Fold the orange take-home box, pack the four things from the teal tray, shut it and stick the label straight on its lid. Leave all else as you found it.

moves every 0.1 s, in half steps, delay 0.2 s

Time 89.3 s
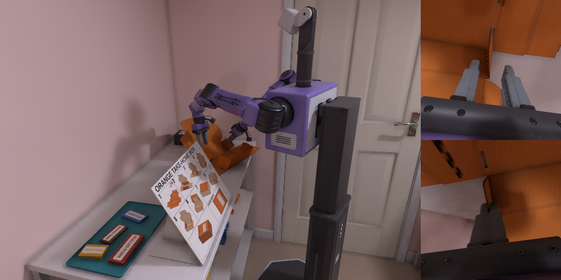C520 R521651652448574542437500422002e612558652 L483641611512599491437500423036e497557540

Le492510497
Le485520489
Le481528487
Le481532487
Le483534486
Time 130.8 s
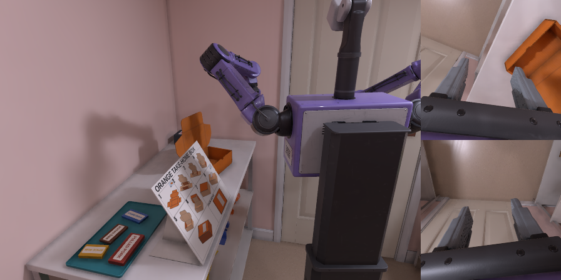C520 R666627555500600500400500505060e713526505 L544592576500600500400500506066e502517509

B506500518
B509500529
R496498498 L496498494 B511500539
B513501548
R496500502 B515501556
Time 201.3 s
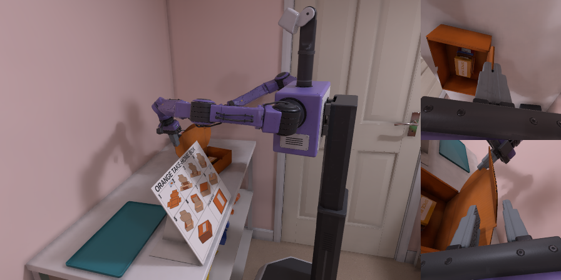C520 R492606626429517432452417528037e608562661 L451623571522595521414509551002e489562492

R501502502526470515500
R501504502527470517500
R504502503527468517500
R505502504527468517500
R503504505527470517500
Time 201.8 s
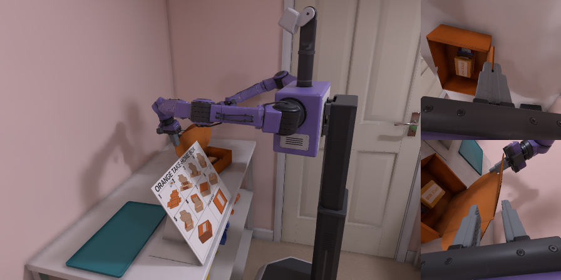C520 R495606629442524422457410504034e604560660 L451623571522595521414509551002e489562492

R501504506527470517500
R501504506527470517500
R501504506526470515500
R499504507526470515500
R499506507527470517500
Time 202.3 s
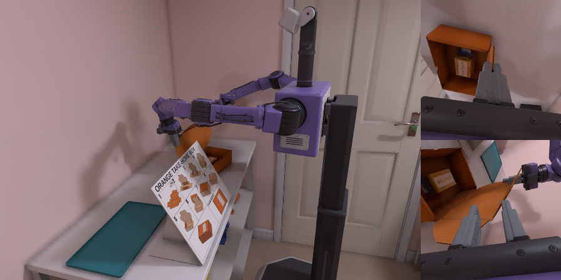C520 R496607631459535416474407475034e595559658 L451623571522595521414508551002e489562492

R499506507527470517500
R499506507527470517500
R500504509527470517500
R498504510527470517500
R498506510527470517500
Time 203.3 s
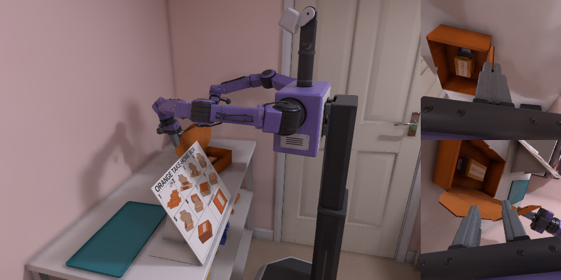C520 R496609635486563424521426436034e581556651 L451623571522595521414508551002e489562492

R497506511529470516500
R498506513529470516500
R498506513527470517500
R497506511527470517500e496492497
R497506511527470517500
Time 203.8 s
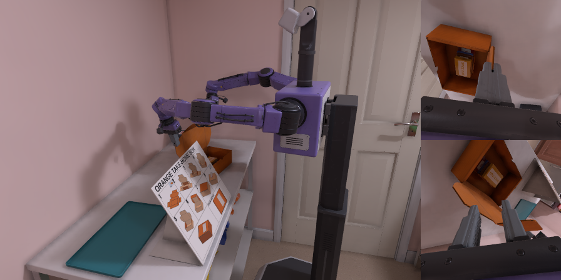C520 R495610638494577437547447430034e578553648 L451623571522595521414508551002e489562492

R495504512527470517500
R495504512527470517500
R496506509527470517500
R496506509526470516500
R496508509526472516500
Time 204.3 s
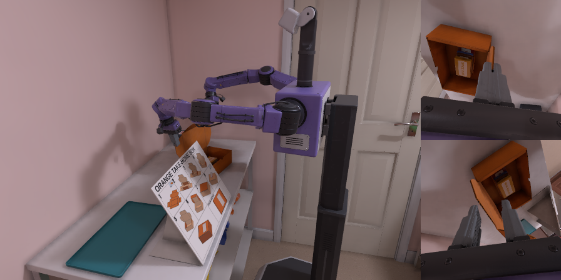C520 R495612641495589454570470435034e578551648 L451623571522595521414508551002e489562492

R493512508524474515500
R492528502515484510500
R493542495
R493550488
R495548487500500500500
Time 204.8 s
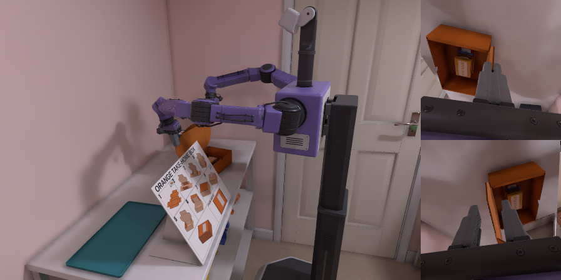C520 R493615643492595470585491448034e579548648 L451623571522595521414508551002e489562492

R497530490
R500514496
hold
R500500500500500500486
hold
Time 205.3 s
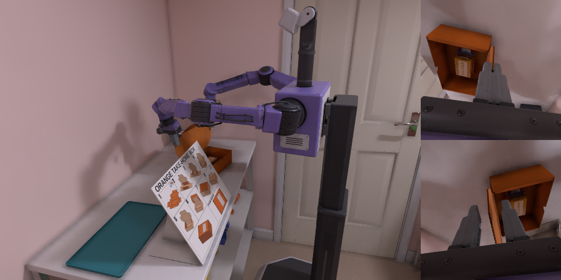C520 R492623641492595470585491449034e578551648 L451623571522595521414509551002e489562492

hold
hold
R500500500500500500480
hold
hold
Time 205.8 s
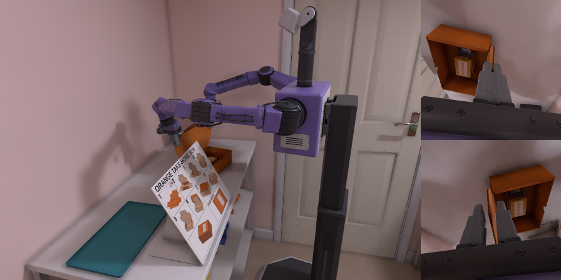C520 R492623641492595470586491449005e578551648 L451623571522595521414508551002e489562492

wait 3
Re503512505
R499500498e506528511
Re510540515
Re507544514
Re507544512
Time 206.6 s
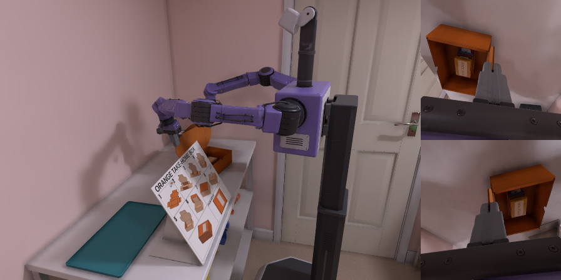C520 R492623641492595470585491449002e578553649 L451623571522595521414509551002e489562492

Re507544510
Re504540507
hold
hold
hold
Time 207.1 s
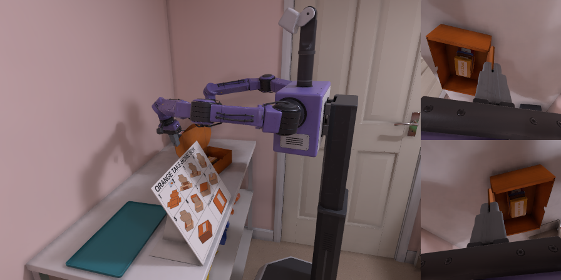C520 R492623641492595471585491449002e580563651 L451623571522595521414509550002e489562492

hold
R506498494502516499500 L504500495500486500500
R512498489502530499500 L509500491498472501500
R518498486504540498500 L514500488496460502500
R517498484503542496500 L515500490496458500500
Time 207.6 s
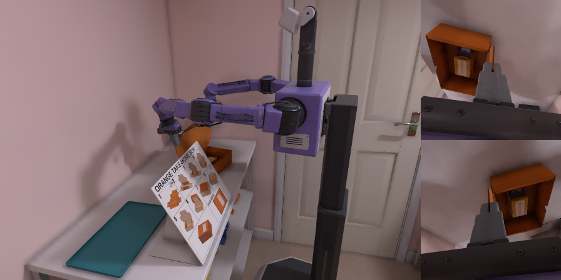C520 R493623640491595471582491444002e581564652 L452623571521595522412509546002e489561492

R513498486503542496500e529490512 L516500492496456500500
R512498485503542496500 L517500493496456500500
R512498485503542496500 L518500495496456502500e502480474
R511498483503542496500 L519500497496458502500e503480480
R509498484503542496500 L520500499496458500500e506476486
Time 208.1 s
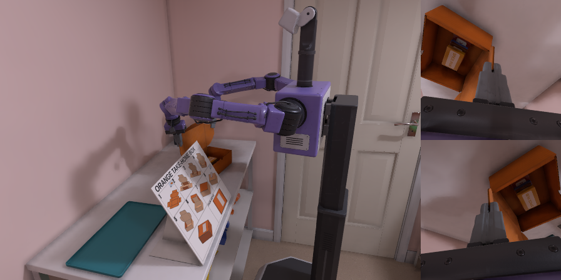C520 R496623637483596479559492420002e588561655 L456623569511596525401508514002e489556483

R509498482503542496500 L520500499496458500500e507472492
R508500480504542498500 L521500500496458502500e507474492
R509500479504542500500 L523500501497458504500
R512502476504542503500 L525502500501458506500
R514502475505540504500 L527504499502460508500
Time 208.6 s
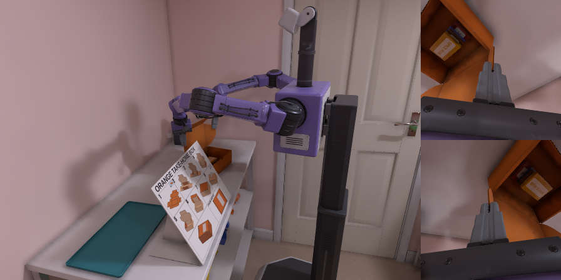C520 R498623632478597488528495404002e591557656 L461623569501597525402506480002e490550480

R513502477506534506500 L526504498503466510500
R510502481505528504500 L522504499504472507500
R508504485503524505500 L518504500504478507500
R508504485503522505500e502494499 L516504501504480507500
R508504485504520507500e503498501 L516506501506480506500
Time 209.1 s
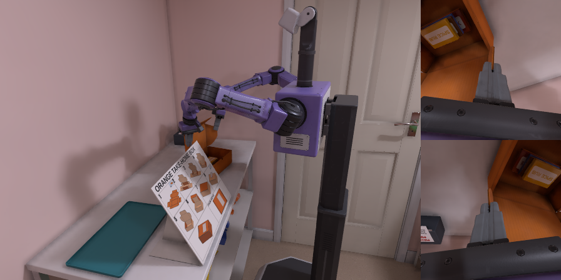C520 R501623627470596500500500400002e594552656 L466623569487596526412500453002e492542479

R508504485504520507500 L516506501506478508500e506484503
R508504485504520507500 L516506501506478508500
R508504485501522506500 L516506501506478508500
R508504485501522506500 L516506501506480506500
R506506486501522506500 L514506501506480506500
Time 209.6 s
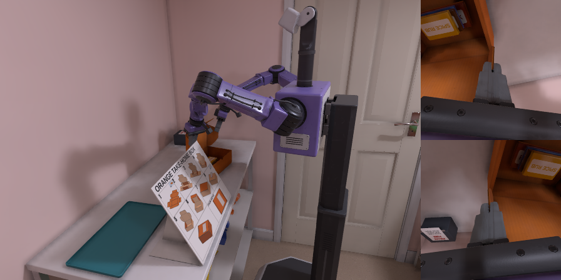C520 R502624624465593508485503401002e594551656 L470624570477594527420498440002e494538480

R506504486501520506500 L514508501506480506500
R505504484501522506500 L515508503508478507500
R504506482500528509500 L518508504510472506500e511484526
R502506478498536510500 L520510508511464508500e514482535
R499506478496540509500 L520510512512460505500
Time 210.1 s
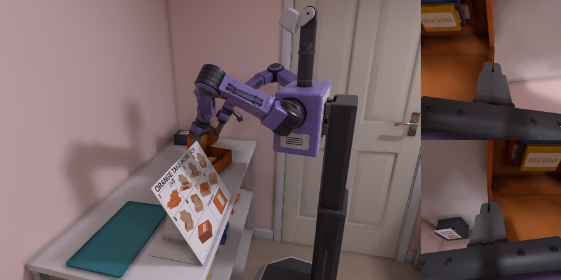C520 R504625621460590518466503406002e592548654 L473625570467590527433498425002e497533483

R499506478496540509500e465492480 L518508513512460505500
R507512478501528515500 L518516504514468513500
R517520477510514524500 L521526493517480523500
R527528479518506529500 L526534484517490532500
R530534480519502531500 L527538483520496533500
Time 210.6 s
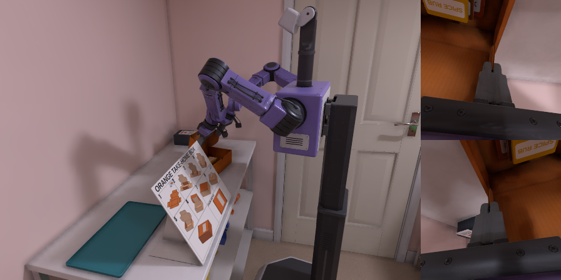C520 R504628616456585530441498419002e586546651 L478627572453584526455503411002e500529491

R527538483521498532500e472534494 L525540482520500533500
R525538487521496532500e468546494 L521542484520502533500e473562530
R520540491522494529500 L518544486517506532500e461586521
R517536493521494527500 L515542485514506531500e459594513
R514534493519494524500e478566496 L511540487510506528500e468590512
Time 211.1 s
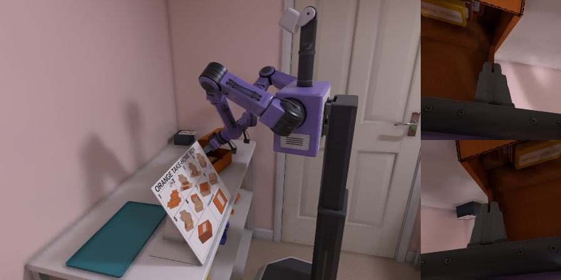C520 R510635613434562543443496418002e580552650 L484635569431562538455505411002e500533500

R511528494515494519500e492572502 L509534491509504522500e470590495
R507518496508496511500e501552506 L506524494505502513500e478562489
Le490532489
hold
hold
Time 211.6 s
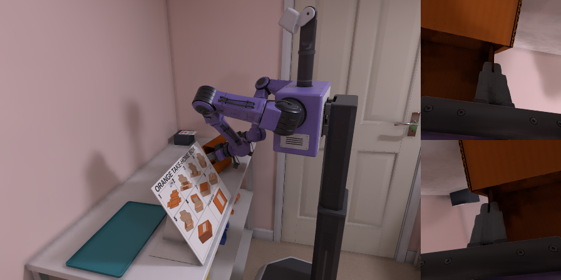C520 R513642612423543547446497416002e576567649 L486641567422542546451503413002e492553501

hold
R501502502501498497514
R506500503500498496512
R527488495496498488500
R545476487490498481500
R548468497485498472500 L501506497497500495500
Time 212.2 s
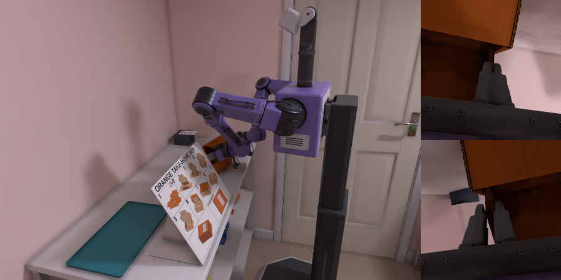C520 R513642612423543547447499415014e576567649 L486641567421542546451502413002e492555501

R537468519480498466500
R528468532478500462500
R522468533479498461500
R515464524482494462500
R505462513485490463500
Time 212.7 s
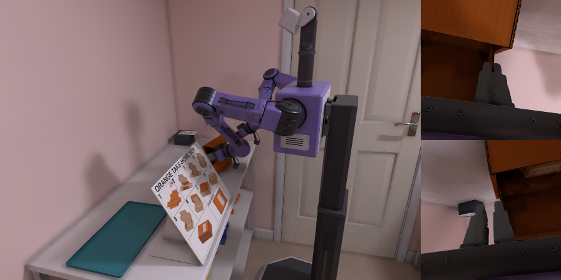C520 R523635614435565540448500415014e590554655 L486641567422542546450502413002e492555501

R496460500488482464500
R488460490491476466500
R482460483494472467500
R477458478494472467500e485470485
R476456476494472467500e475474484
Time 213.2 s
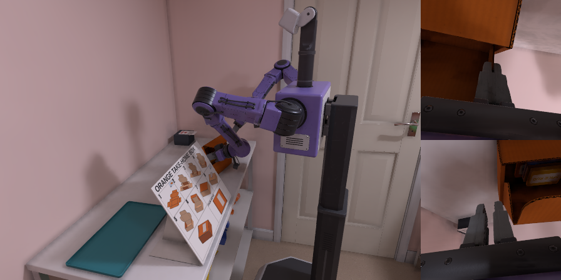C520 R524627616452583527456504410014e603543656 L486641567422542546450502413002e492555501

R478458475494472467500e470478482
R480462475494470467500e464480478
R479466473494470467540e457486478
R477474474495470469540e452492478
R476482472495468473540
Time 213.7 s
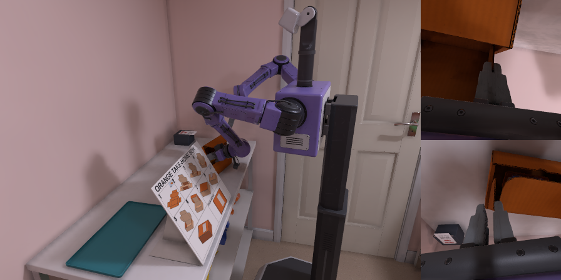C520 R519617611473595513482508402014e597537652 L486641567421542546451502413002e492555501

R476488472494464480535
R477494474493462486500
R476500476493460490500
R475506475493458490500
R474508473493458490500e461528491
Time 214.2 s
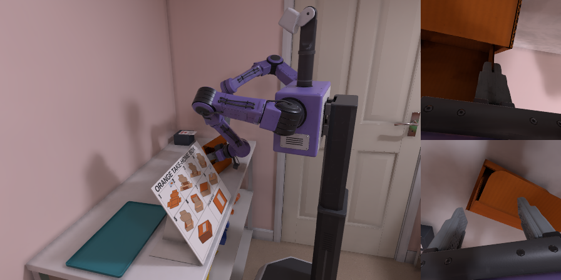C520 R514612604490599503511505401079e587537647 L486641567422542546450502413002e492554501

R473512471493458490500e460530489
R473514471494460492500e459532488
R473514471494460492500
R476514472493458490500
R476514472493458490500
